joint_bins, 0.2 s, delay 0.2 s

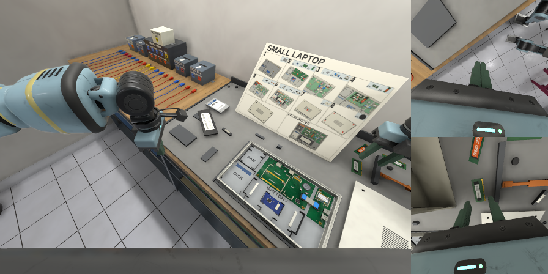R joints 119 83 -93 96 -90 87 -134, 445 -535 78, 0 1 -100, -54 -84 0, 39. L joints 121 38 -93 112 90 -88 -15, 464 144 95, 1 0 -100, -100 0 -1, 0. Torso joints 376. Base. Head 0 50. Camera 202 0 474, 64 0 -77, 0 -100 0

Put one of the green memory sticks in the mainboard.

127 128 128 127 128 127 128 90 128 128 128 128 128 128 128 12 128 128 128 128 128 128
